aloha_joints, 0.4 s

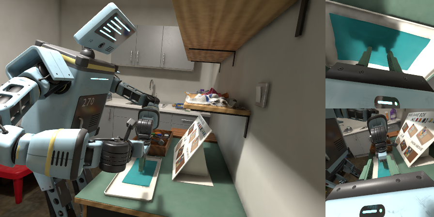R joints 50 64 -48 98 -30 68 -94, 407 -229 1020, -9 98 -17, 100 9 1, 39. L joints 85 6 -99 87 -109 79 89, 396 -39 830, -1 1 -100, 6 -100 -1, 45. Torso joints 485. Base. Camera 613 -847 1259, -17 97 -15, 98 18 9
[1.488, 0.099, -1.728, 1.520, -1.908, 1.380, 1.545, 0.41, 0.866, 1.124, -0.830, 1.708, -0.526, 1.186, -1.641, 0.35, 0.485, 0.000, 0.000, 0.000]

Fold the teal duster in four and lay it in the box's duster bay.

[1.473, 0.092, -1.736, 1.501, -1.919, 1.367, 1.538, 0.41, 0.865, 1.124, -0.830, 1.708, -0.526, 1.186, -1.641, 0.35, 0.485, 0.000, 0.000, 0.000]
